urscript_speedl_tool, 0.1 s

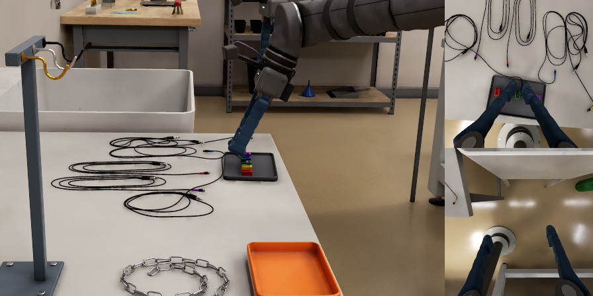R 127 282 1666, 0 100 0, -21 0 98, 124. L 39 364 1223, -40 92 -1, 1 1 100, 13. Camera 1231, 1 29 96, 100 -2 0

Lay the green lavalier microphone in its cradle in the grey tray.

speedl(in_tool([0.000, 0.000, 0.000, 0.00, 0.00, 0.00]), a=5) # right
rq_move(0) # right
speedl(in_tool([0.000, 0.007, -0.001, -0.02, 0.10, -0.02]), a=5) # left
rq_move(228) # left
